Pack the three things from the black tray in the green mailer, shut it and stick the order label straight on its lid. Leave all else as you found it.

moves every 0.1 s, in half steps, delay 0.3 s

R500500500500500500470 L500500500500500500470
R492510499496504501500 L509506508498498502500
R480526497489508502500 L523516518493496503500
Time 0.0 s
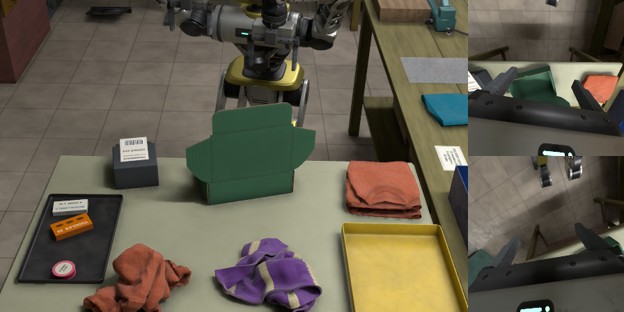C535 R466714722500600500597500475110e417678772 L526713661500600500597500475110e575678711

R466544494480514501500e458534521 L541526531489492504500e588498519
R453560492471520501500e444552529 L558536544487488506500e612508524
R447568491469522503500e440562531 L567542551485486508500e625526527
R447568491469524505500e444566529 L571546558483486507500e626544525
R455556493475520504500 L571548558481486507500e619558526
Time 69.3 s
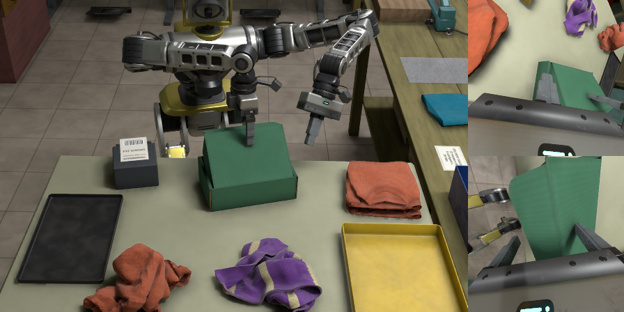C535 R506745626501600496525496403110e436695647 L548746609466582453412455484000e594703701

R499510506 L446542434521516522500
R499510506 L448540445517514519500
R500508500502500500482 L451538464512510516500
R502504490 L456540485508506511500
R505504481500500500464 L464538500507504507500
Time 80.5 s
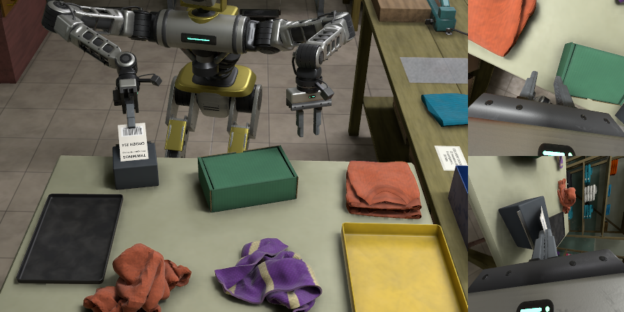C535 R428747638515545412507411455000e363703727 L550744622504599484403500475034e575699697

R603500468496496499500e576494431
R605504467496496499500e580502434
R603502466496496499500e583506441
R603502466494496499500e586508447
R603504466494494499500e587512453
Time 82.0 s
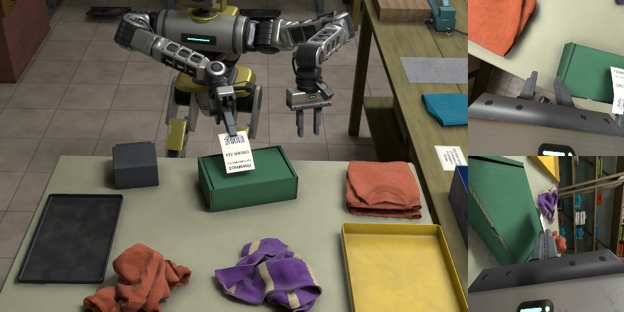C535 R502743616523538410509407463000e426706698 L550744622504599484403500475034e575700697

hold
hold
R498510500 L483502491
R498520502 L465504480
R497526504 L445504467
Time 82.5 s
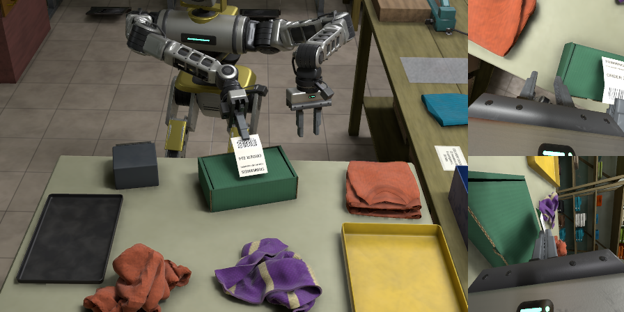C535 R508744615524538410509407464000e433709698 L550744622504599484403500475034e575700697

R497526506 L432506458
R497526508 L421508452
R496526510 L415508450
R498526512 L413508447
R496526512 L415510450
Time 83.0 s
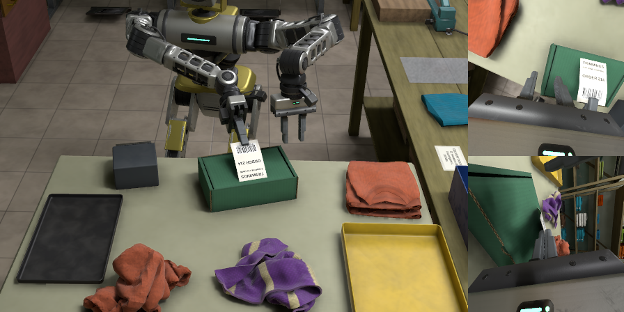C535 R507749616524538410509407464000e432711697 L537745614504599484403500475034e566698690

R496526510 L424526457
R499526506 L437544465498498500500
R501516504 L461558479
L481560493
L494550499
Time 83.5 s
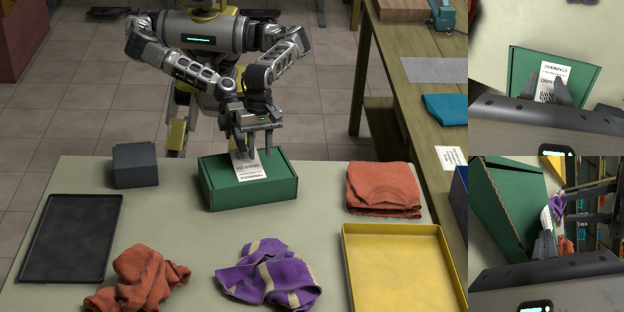C535 R506757618524538410509407464000e431715696 L514751601504599484403500475034e538704676

R500500500500500500514 L498536500
L500518500
hold
hold
hold
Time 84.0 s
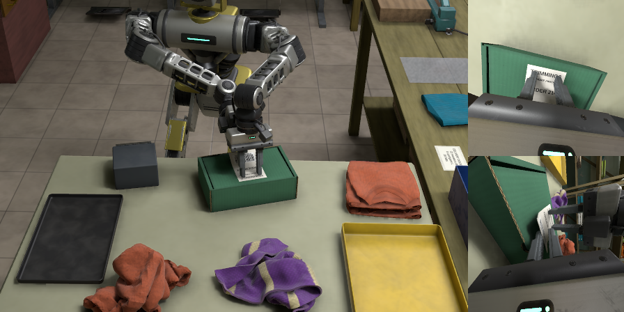C535 R506757618523537410509407464014e431715696 L511761600504599483403500474034e538708675

hold
R495492517
R488486535502500500500e479472503
R474482544510500504500e468456507
R462484546521500506500
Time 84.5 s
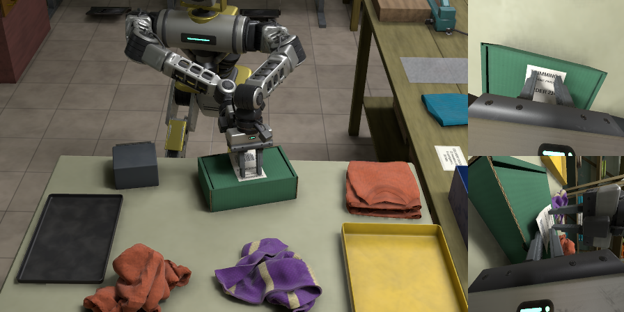C535 R506757619523538410509407464014e431715696 L511761600504598483403500474034e538708675

R454486543529500507500
R447488536535500510540
R435488524537500510540 L502498500
R425488510537500510540 L499490506
R417486497535500510536 L491488531
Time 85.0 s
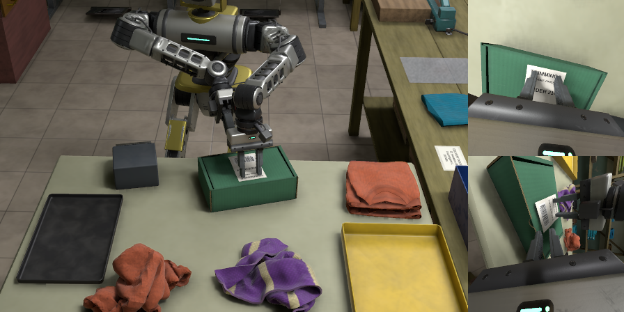C535 R496752632521555419514417447035e418703699 L511761600504598483403500474034e538708675

R414482490533500507500 L486494561e553460523
R416484490531500507500 L490508551
R422488491529500507500 L496520522
R439492490523500506500 L500518502
R459494493517500505500
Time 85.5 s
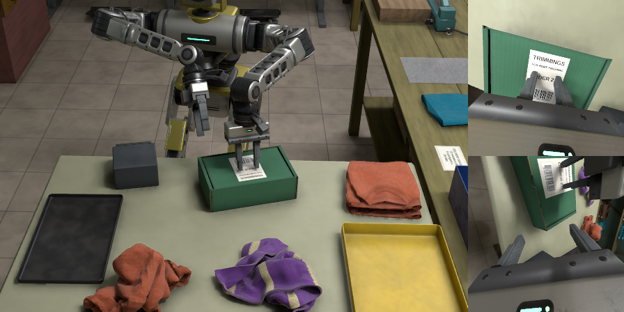C535 R474748632516579441520438424090e404699702 L509760609505598483403500474034e546703678

R478498496510500504500 L500498498
L499488504
R500500500 L491486533
L483494564
L487510553
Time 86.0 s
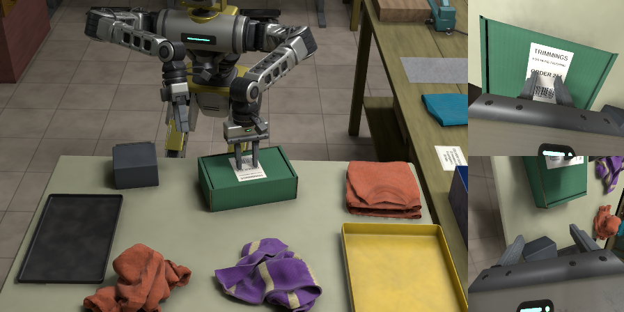C535 R464747630513587452522450416090e401701702 L509761609504599484403500474034e546703678

L494520521
L500518502
L500508500
hold
hold
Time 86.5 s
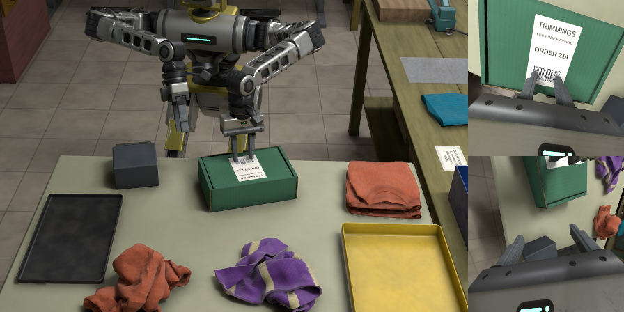C535 R464747630513587452522450416090e401700702 L506762619504598483403500474034e552700681

L504488503
L511464506502500500540
L522436514500500500540
L534424526500500500538
L552432541
L568446552
L574456553e570488554
